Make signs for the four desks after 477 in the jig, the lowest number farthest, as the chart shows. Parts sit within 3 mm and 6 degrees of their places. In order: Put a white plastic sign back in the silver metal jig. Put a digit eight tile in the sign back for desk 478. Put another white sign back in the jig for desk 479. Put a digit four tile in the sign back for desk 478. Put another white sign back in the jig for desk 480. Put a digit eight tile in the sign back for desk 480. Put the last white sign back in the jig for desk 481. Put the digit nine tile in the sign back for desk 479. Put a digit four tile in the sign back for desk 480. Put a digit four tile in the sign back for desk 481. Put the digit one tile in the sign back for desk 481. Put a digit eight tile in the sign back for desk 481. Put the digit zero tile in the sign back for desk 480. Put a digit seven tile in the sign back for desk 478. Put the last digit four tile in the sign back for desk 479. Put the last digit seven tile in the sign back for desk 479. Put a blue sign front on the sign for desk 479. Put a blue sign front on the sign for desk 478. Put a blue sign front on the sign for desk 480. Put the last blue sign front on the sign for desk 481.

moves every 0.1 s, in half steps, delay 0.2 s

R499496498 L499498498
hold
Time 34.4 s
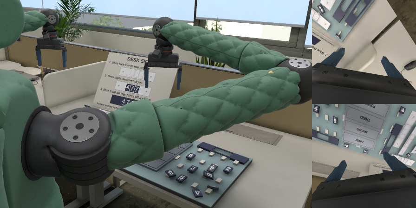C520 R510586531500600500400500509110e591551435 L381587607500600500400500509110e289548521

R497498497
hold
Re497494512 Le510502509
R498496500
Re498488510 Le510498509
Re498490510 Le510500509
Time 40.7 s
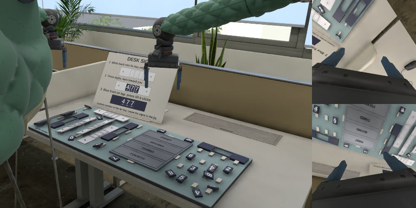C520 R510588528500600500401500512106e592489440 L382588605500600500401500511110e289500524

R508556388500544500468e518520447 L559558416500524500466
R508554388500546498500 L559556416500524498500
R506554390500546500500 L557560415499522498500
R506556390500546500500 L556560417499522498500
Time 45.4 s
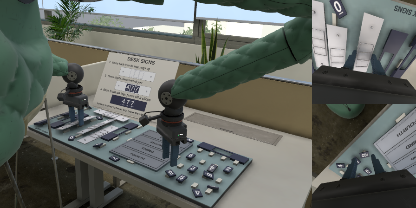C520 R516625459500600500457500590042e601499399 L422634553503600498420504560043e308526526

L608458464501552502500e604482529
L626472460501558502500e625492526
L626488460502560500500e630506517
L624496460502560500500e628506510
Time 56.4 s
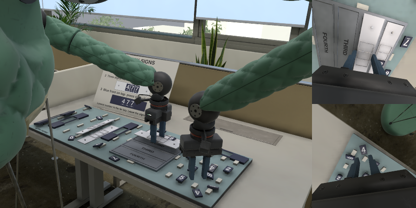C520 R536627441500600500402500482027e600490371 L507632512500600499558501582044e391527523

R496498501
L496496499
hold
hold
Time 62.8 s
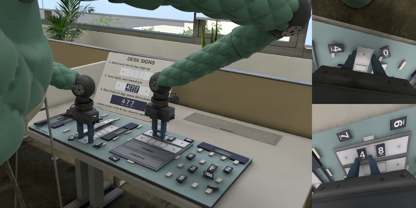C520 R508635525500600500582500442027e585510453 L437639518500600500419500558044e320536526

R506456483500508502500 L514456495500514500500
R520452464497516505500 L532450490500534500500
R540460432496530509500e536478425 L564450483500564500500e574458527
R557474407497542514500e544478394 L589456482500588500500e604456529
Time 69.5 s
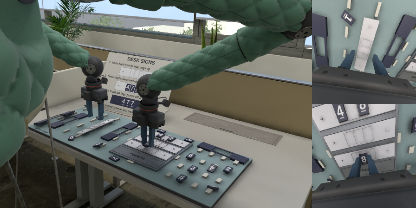C520 R498632499500600500581500442021e589510443 L442628549503600498582497443053e334503536

hold
hold
hold
R499496496 L500496498
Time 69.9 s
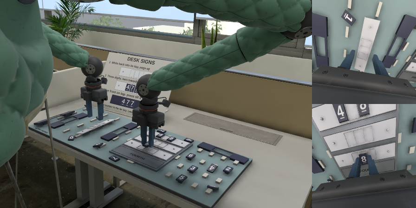C520 R498632500500600500581500442021e589510444 L441628549503600498582497443053e334504536

hold
hold
hold
R498506500500498498500 L499526498
R498516500 L499554498498502500500
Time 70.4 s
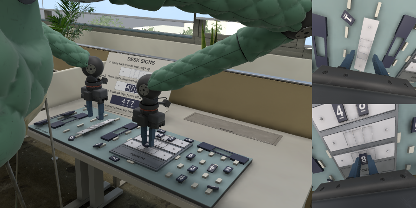C520 R498632499500600500581500441021e589510443 L442628549503600498582497443053e334504536

R498518500 L499554496e526548494
R498512500 L499534498500500500500
L499516496
R497502495
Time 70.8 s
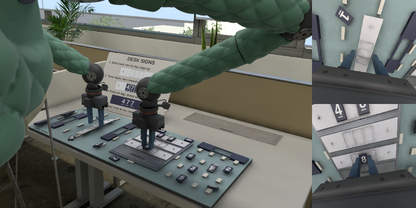C520 R498635500501600500582500442021e588511445 L442637549503600497581496442053e337510535

L498498500
R499498498500500500510 L498498500500500500485
R498498500500500500506
L498498500
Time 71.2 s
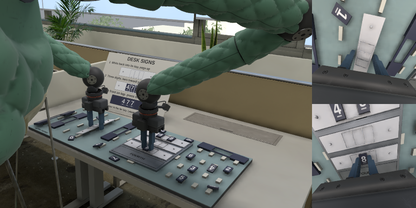C520 R498635499500600500582500442021e588511445 L442639549503600497582496442047e337511535

hold
R499496498 L498496500
R499484498 L498484500500500500494
R500470500500500500515 L499470496500498500500
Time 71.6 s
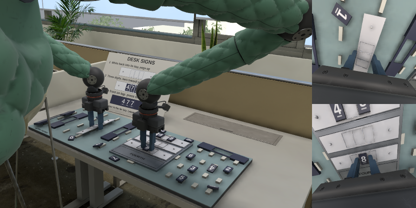C520 R498635499500600500582500442027e588511445 L442639549503600497581496442043e337511535

R511456507 L508456484502490500500
R527452515 L521450466502478500500
R556464531 L545450437500458500500e534486505
R577482545e510476486 L561460415500442500500e551492503
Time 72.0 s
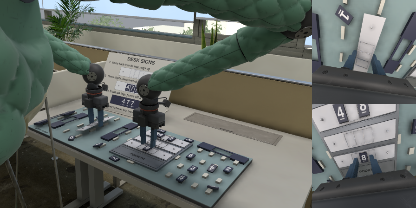C520 R500629501500600500582500442042e591507441 L443632547502600498584497446043e337507535

R591492556 L571474402500432502500
R591494556500498500500 L570490404500432502500
R591498556 L571498401500430502500
R587496553 L571496401500430502500
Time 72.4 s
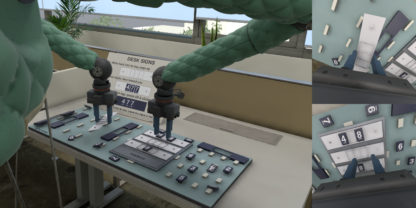C520 R519626512500600500582500443042e593503436 L458626528502600499600498491043e347507536

R575496546 L571496401500430502500e578542487
R562494539 L571498401500430500500e581542484
R539498525 L571500402500430500500
R525500515500500498500 L569506402500430502500
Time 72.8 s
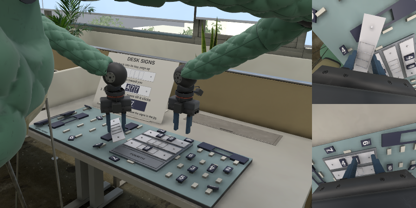C520 R535626522500600500582500443042e594501434 L473626508501600500591499540043e362514533

R509504504 L559514416500440502500
R501502502 L548520432500452500500
R496502499 L532522455500468500500
L518516471500480500500
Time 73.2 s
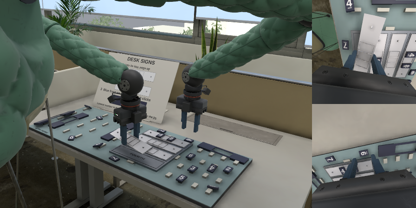C520 R539627524500600500582500443042e594502434 L485628492500600500569500573043e376525528

L505510487
L500506494500496498500e510508494
hold
R499496498 L498498500
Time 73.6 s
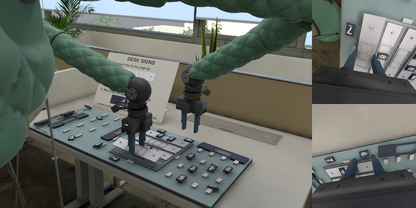C520 R539627524500600500582500443042e594502435 L489632487500600500559500581043e379529526

hold
hold
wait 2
R496496499
hold
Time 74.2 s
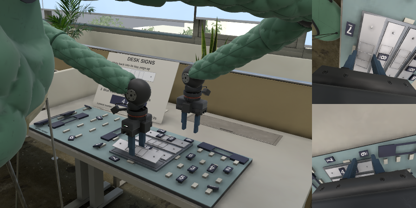C520 R539627524500600500582500443042e594502435 L489632487500600500558500581043e379528526

hold
L498498500
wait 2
R499526498 L498506500500500502500
R499552498500502500500e485522533 L500514498
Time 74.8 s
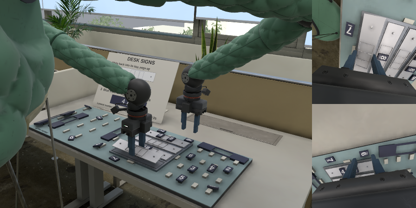C520 R538627525500600500582500443042e594502435 L489632487500600500558500581043e379528526

R499552496e485522533 L500516498
R500532500 L500510500
R499514498 L498504500
R497504497
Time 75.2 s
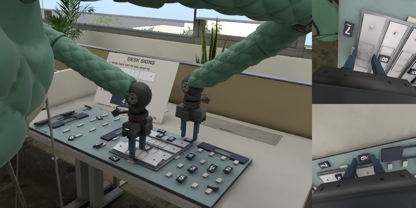C520 R539638525500600500582500442042e592505439 L489636487499600500558501581043e380531526

L497498497
R499498498500500500487 L499498498500500500510
L499498498500500500507
hold
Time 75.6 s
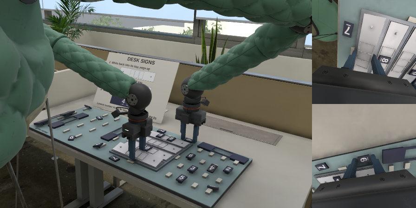C520 R539638524500600500582500442042e592505439 L489636487499600500558501581053e380531525

hold
R499494498 L498496500
R499482498 L498484500
R497468497500502500494 L498470501500500500492
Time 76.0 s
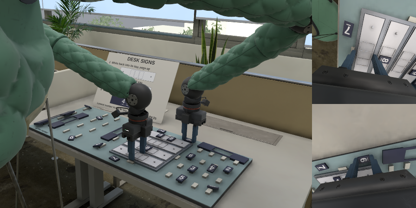C520 R539638524500600500582500442033e592505439 L489636487499600500558501581050e380531525

R487456493500514500500 L490456514502494500500
R479450486500532500500 L477452533501486502500
R463454476500560500500 L460460566501476502500e463472517
R450462471500582500500 L450470590503468505500
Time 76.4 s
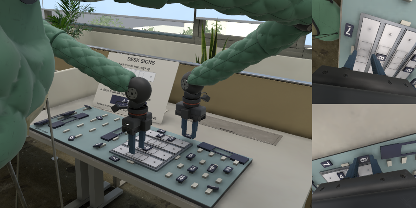C520 R537631523500600500575500434033e593503436 L487629490498600500555501584042e377527528

R443476465500592500500e497506505 L442482605503462505500
R441488464500594500500e496510509 L440494604503460505500
R443496465500594500500e496516509 L443498603503462505500
R445498465500594500500e493520513 L444498603502462507500
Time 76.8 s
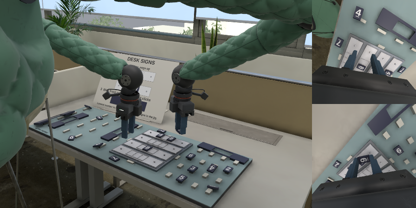C520 R524626516500600500514500401033e594503434 L475625514495600501528500596042e364522531

R447504464500590500500 L442496607502460507500
R454512470500578500500 L439496608500460506500
R463520476500560502500 L437498610500460506500e467502502
R473518485500540502500 L438498612500458506500e473498501
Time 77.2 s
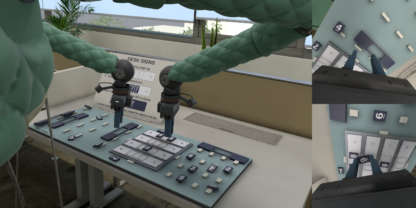C520 R515628510500600500455500411033e593507434 L463625537490599499499501600042e353521533

R486514490500524500500 L437496616500458506500e477500500
R493508494 L438498612500458506500e486508498
R497504497 L436498614500458506500e492510498
L439498610499458506500e501514496
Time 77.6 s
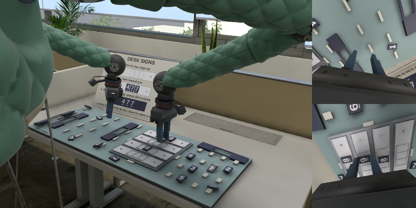C520 R512631508500600500442500419033e592510436 L452625558486599496472500596042e346519533

L438496612499458506500e513514497
R499496498 L436496614499458506500
L436496614499458506500
L436498614499458506500
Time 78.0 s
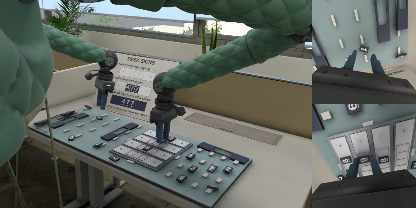C520 R512631508500600500442500418033e592510436 L439625582484598489445500583042e344520533

L443496603499462506500e558522492
L450496588497468503500e568522493
L463494565500476502500
L475496541500484502500
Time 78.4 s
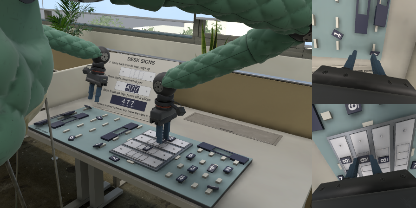C520 R512632508500600500442500418033e592510436 L426626606485597481422500563042e349523532

L484498521500492502500
L492500506
L498500500502500500500
L499498498
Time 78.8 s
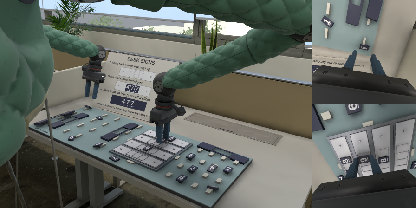C520 R512631508500600500442500418033e592510436 L423626611485597480419500558042e353525532

hold
hold
hold
hold
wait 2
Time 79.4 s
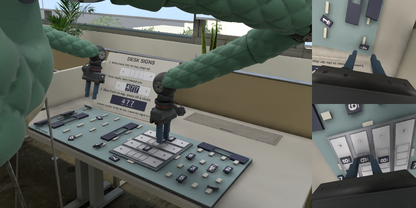C520 R512631508500600500442500418033e592510436 L423626611485597480419499558042e353525532

hold
R500506498500502500500 L494526490496500501500
R500516498 L492552483491498504500
R500518498 L492554482
R499512498 L493532488
R497504497502500500500 L492514492
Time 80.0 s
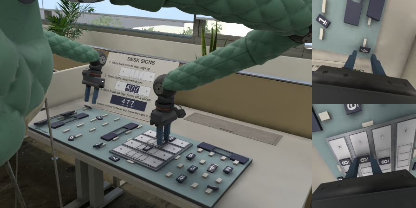C520 R512634508500600500441500419033e592512436 L423635609483596476418500558042e359531529

R497500497 L494504492
L495498497
R499498498500500500510 L497496497500500500487
R499498498500500500506
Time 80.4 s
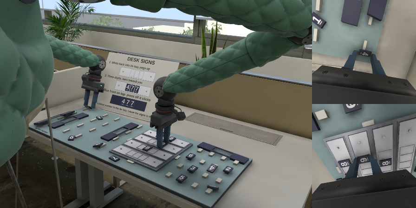C520 R512635508500600501441500419033e592512436 L422637608483596476418500558042e358532529

hold
hold
R498496500
hold
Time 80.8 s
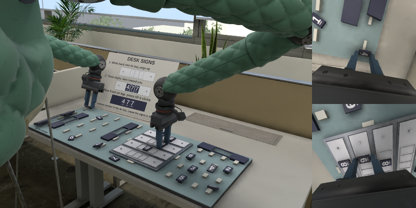C520 R512636508499600500441500419039e592512436 L422637608483596476418500558033e359533529

R498494500 L499494498500500500494
R499484498 L500484500
R499470496500502500491 L504470499500502498500
R508458486501512502500 L512456486505508497500e502478507
R519452474503528505500 L522452464507514496500e475468510
